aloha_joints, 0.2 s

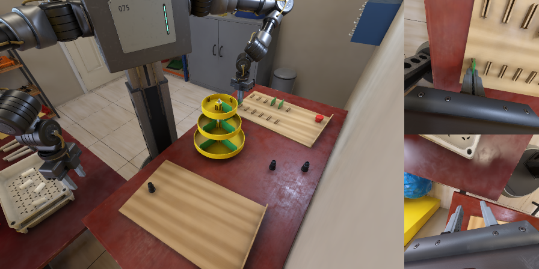R joints 93 63 -118 121 -66 -12 -88, 384 -405 140, 0 0 -100, -81 59 0, 40. L joints 64 77 -120 135 -47 -40 -120, 202 412 58, 1 0 -100, 95 30 0, 2. Torso joints 792. Base. Camera 938 -217 679, -65 34 -68, 50 87 -5
[1.118, 1.350, -2.096, 2.354, -0.822, -0.704, -2.089, 0.02, 1.615, 1.096, -2.068, 2.116, -1.160, -0.216, -1.545, 0.36, 0.792, 0.000, 0.000, 0.000]

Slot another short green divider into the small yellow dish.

[1.233, 1.331, -2.055, 2.437, -1.023, -0.649, -1.978, 0.00, 1.615, 1.096, -2.067, 2.113, -1.159, -0.215, -1.546, 0.36, 0.792, 0.000, 0.000, 0.000]
